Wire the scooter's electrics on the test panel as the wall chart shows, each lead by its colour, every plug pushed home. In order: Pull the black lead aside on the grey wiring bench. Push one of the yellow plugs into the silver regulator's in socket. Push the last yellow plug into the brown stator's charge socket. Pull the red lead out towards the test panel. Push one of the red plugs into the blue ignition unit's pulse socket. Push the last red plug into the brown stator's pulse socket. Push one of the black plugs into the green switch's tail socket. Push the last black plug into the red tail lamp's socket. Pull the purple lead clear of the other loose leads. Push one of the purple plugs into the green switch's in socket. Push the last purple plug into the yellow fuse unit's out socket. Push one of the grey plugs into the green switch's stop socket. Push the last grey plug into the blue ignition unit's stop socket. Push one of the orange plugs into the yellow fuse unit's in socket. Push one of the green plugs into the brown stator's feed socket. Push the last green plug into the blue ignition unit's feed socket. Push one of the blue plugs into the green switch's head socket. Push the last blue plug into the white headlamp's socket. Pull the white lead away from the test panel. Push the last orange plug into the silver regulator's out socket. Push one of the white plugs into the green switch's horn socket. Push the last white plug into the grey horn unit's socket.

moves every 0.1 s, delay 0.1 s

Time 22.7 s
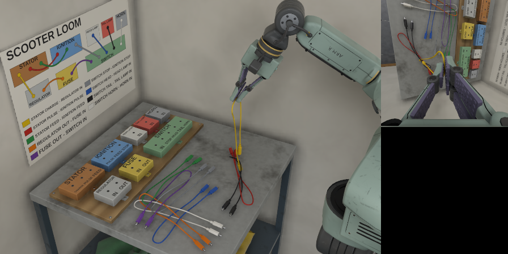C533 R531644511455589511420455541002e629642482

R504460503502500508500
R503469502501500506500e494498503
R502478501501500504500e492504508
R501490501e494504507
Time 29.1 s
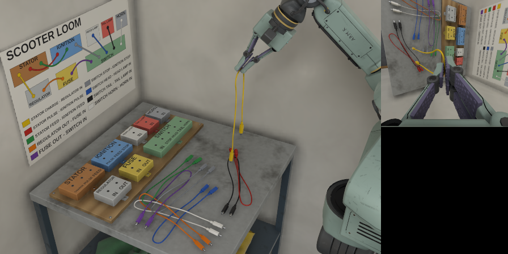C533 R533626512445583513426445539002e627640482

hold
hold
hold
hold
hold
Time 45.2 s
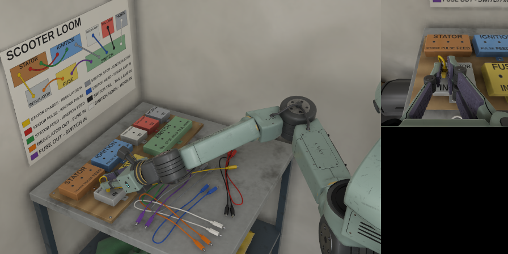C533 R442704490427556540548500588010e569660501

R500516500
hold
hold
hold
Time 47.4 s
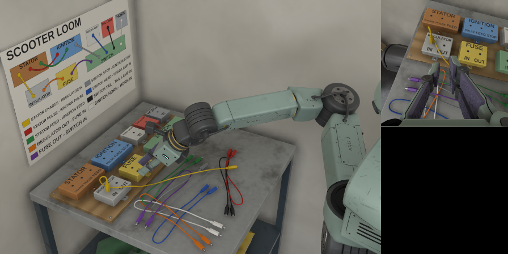C533 R471691492442578523526491596017e594650498

R536506521498489485500
R536507521498489485500
R536507521498489485500
R536507521499489485500
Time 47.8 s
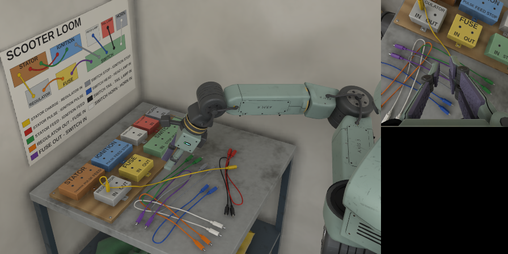C533 R486694501457589513508489599017e602651497

R536507520499489485500
R538508521498489484500
R538508522498489485500
R538508523499489485500
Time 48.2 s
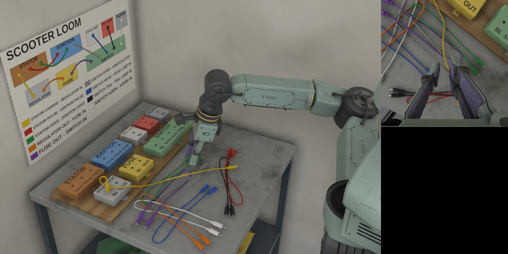C533 R502697510477597505489492599017e606651497

R540511523499490485500
R540514522499490486500
R535518519499493489500
R526522514500496493500
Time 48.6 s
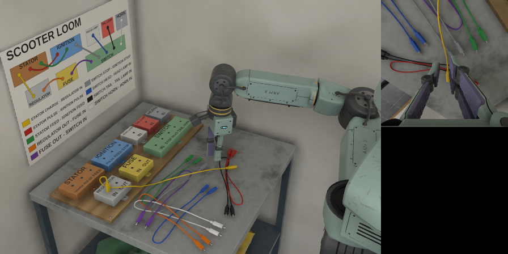C533 R520702520497600502472498596017e608651496

R515523509
R507519504
R502511501
hold
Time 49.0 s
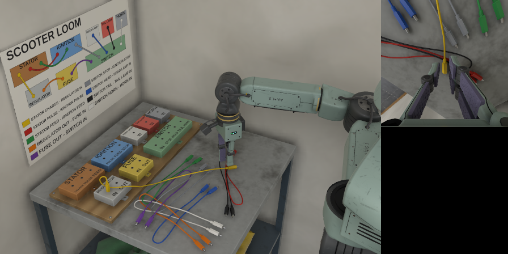C533 R527711524503600501469500595017e611655496

hold
hold
R500504498
R501509496
R501512497
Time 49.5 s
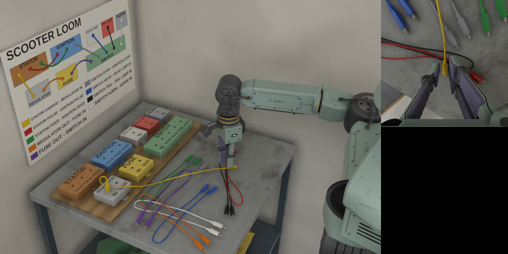C533 R527712524503600502469499595017e612655496

R500511499
R500509500
R500506500
R500505500
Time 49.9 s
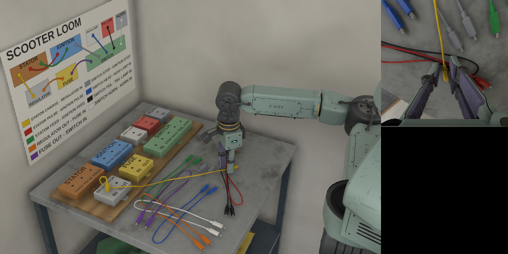C533 R527716523503600502469499595017e612657496

R500505500499500500483
hold
hold
R500504501
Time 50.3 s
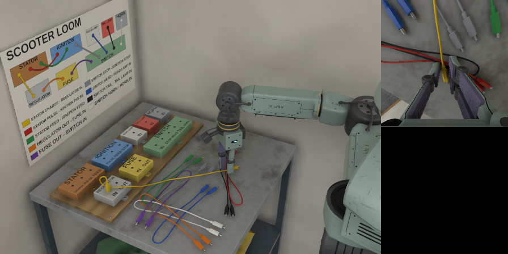C533 R528717523503600501469500595014e612658496

hold
hold
hold
hold
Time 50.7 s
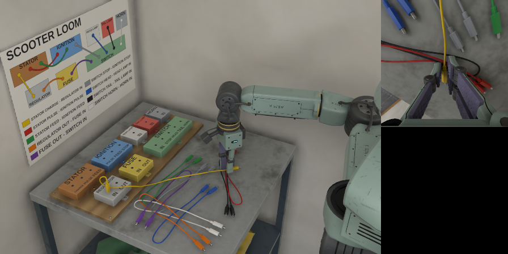C533 R528717523503600501468500595010e612658496

R491491500501501501500
R482478498501502502500
R471469495501504505500
R464467493501507509500
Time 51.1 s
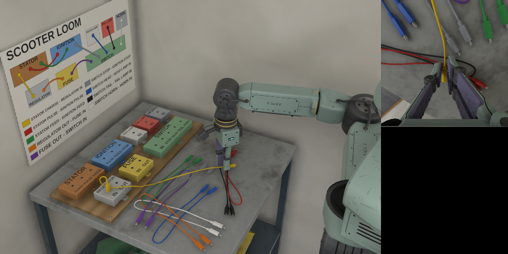C533 R524712523502600501470499595010e610656497

R457469492501508511500
R455474492501508512500
R453478492501509513500
R452478492502510513500
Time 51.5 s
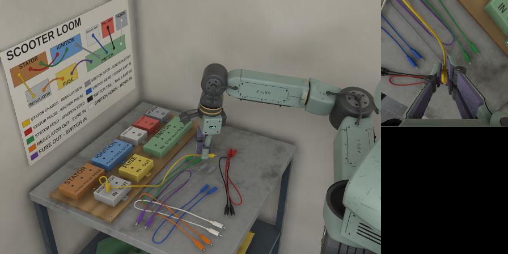C533 R506699519487599503481494598010e601652498

R452478492502510514500
R453478491502510514500
R452478491502510515500
R453479491502510515500
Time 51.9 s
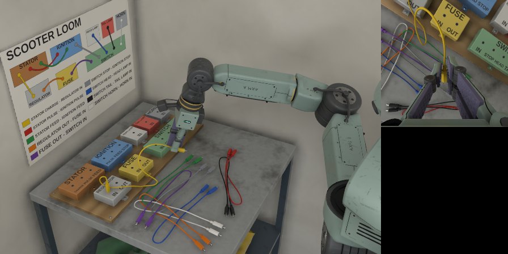C533 R485689515469595509498490600010e592649499

R453480491501510515500
R451482490502511515500
R450486490502511515500
R448490489502510515500
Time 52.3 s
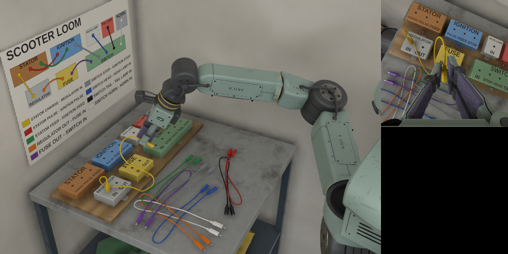C533 R464681511451586517516490598010e582647498

R448494489502510515500
R450497489502510514500
R450498489502510514500
R448499488502510514500
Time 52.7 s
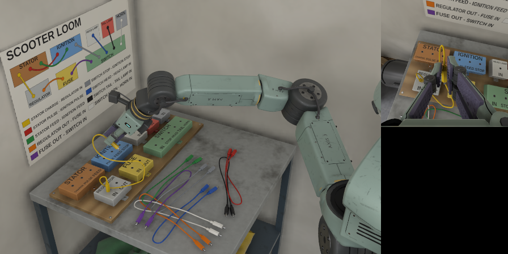C533 R442677505438574527533493594010e569645497

R449502488502509513500
R451507489502508512500
R460522491502506508500
R471535493501503504500
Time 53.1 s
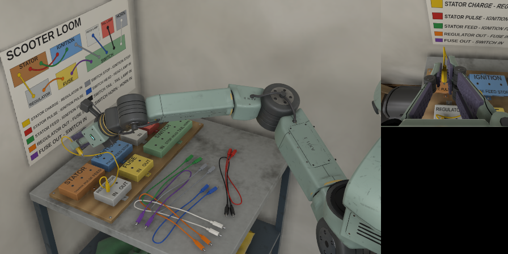C533 R419678500430561537546499589010e551647493

R485540497501501502500
R495538500
R500531501
R501522501
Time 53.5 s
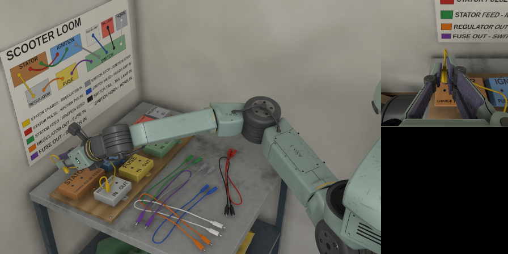C533 R411694498428557540548500588010e543656492

R501512500
hold
hold
hold
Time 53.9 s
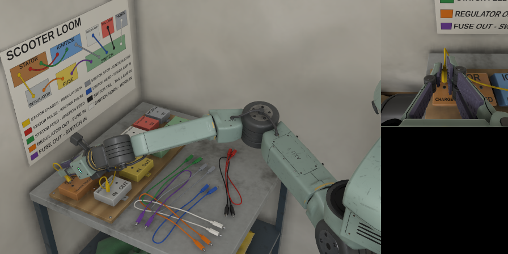C533 R411700498428557540548500588010e543659493

hold
R501504500
R502507499
R502507499
R502506499
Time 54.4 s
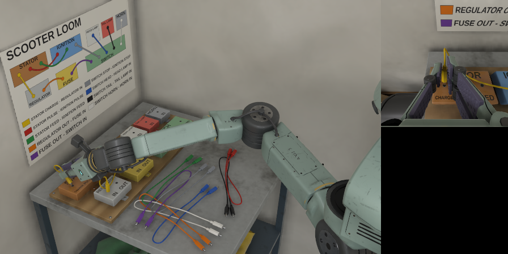C533 R411701498428557540548500588010e543660493

R503508499
R504509498
R506509497
R507509496
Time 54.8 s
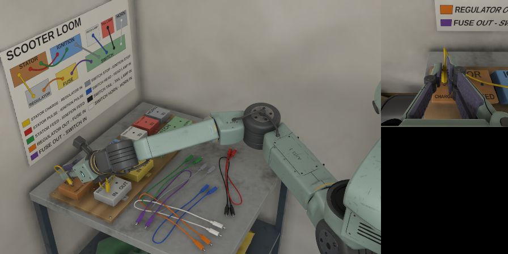C533 R412702497427555540548500588009e544661494

R508508495
R508508495
R507508495
R506509497
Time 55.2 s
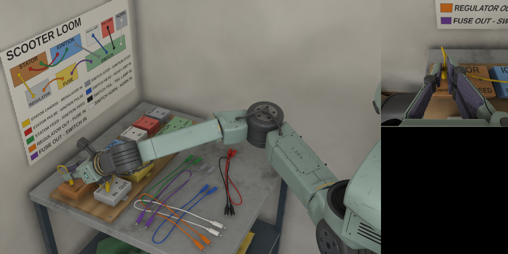C533 R415702496427555540548500588010e546660495

R502508499
R499508501
R498511502
R498513501
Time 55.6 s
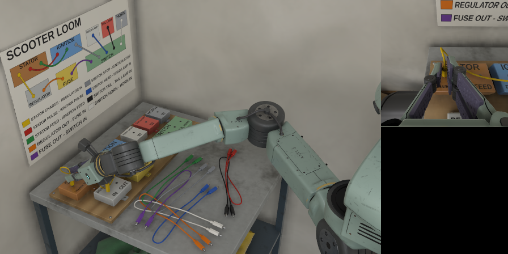C533 R416702495428556540548500588009e547660495

R499516501
R499515501
R499517501
R499518501
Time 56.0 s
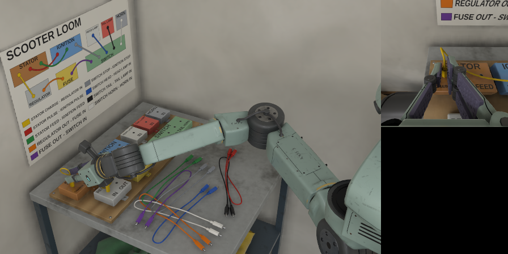C533 R416703495427555540548500588009e547662495

R499518501
hold
hold
R499508501
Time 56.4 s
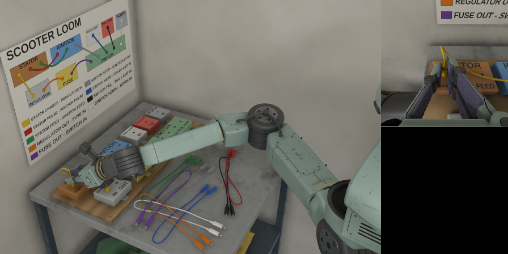C533 R416704495427555540548500588009e547662495

R499502501498500497510
R499501501499500498508
hold
hold
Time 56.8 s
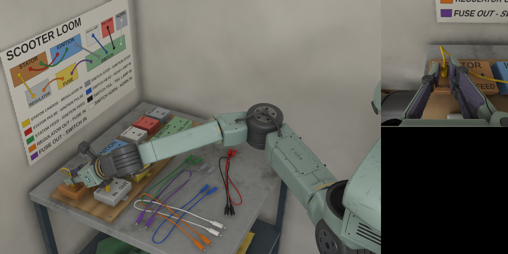C533 R415705496428557540548500588017e547662495

hold
hold
R509488494
R519476489499501500500e514479501
R524464487496505498497e513472498
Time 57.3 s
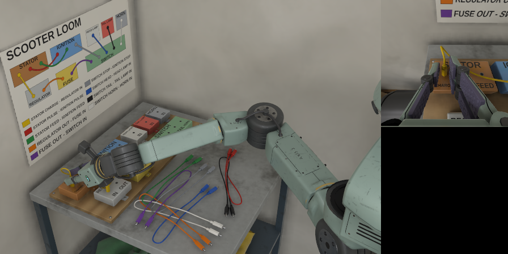C533 R417703494428557540548500588017e548660495

R526459487493509496500e510470495
R531463488491511495500e511475496
R538470491489513495500e513490501
R547481495488515494500e518496504
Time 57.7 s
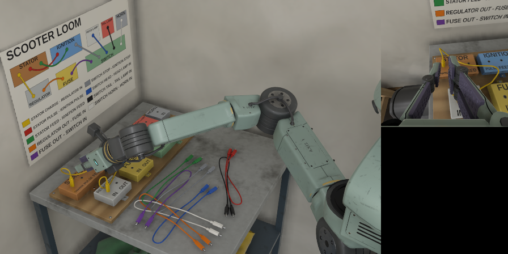C533 R429687489435564542558505581014e554649494

R553491498487516494500
R554499499487517494500
R554504500487517493500
R555507500486517493500
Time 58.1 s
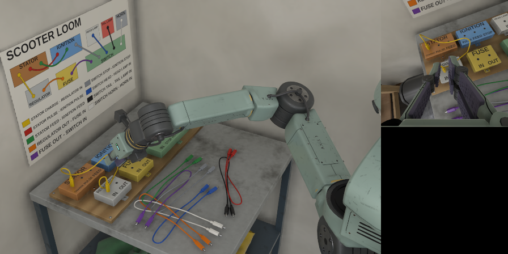C533 R451682487450576542575514564014e564647496

R554509500486517493500
R554511500485518492500
R553513500486518492500
R553513501486517493500
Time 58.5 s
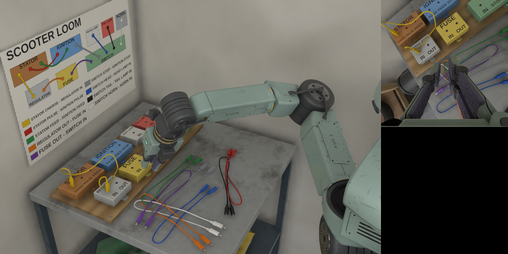C533 R474685488469588535590516540014e577647498

R553513501486517493500
R553513501486517493500e538501497
R553513500487516493500
R554513500487516493500
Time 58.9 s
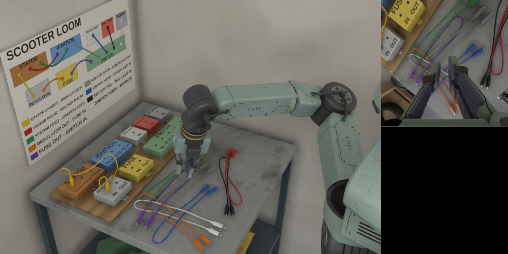C533 R497691488485596522598513513014e592649498

R554514501487515494500
R552515501488514494500
R551518500489513494500
R542522500493509496500
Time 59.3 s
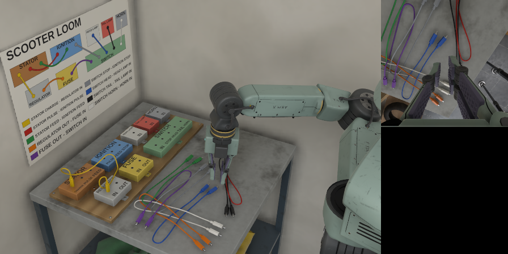C533 R520697489496600507599504489014e610653496

R530524500497504498500
R518523500
R508520500e508514499
R502511500
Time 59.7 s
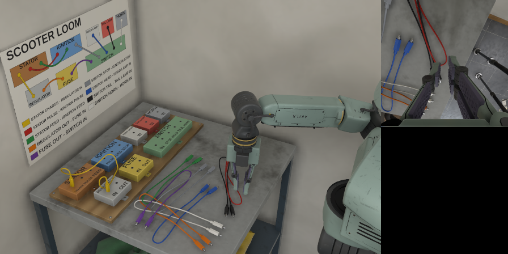C533 R534707489500600500598500481014e623660492

R501503500
hold
R500500500
R500502500
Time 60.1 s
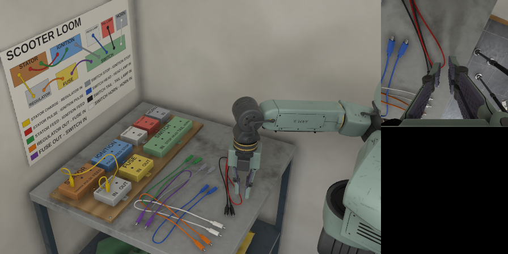C533 R535709489500600500598500481014e624662492

R500509500
R500516500499501500500
R500516500
R500513500
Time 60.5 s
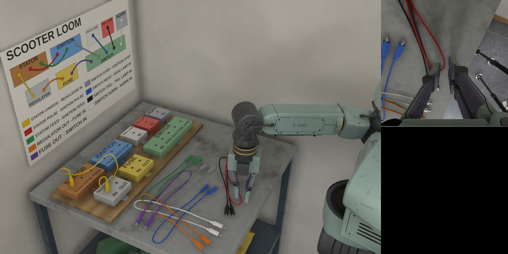C533 R535714489500600500598499480014e624664492

R500509499
R500506499
R500503500
hold
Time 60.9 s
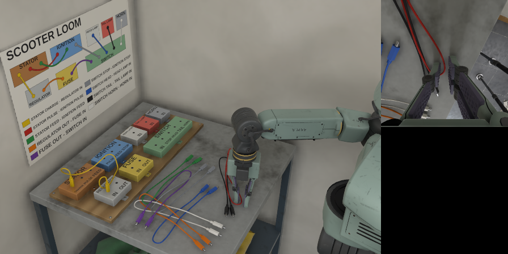C533 R535718488500600500598500480014e624666493

R500500500500500500486
hold
hold
hold
hold
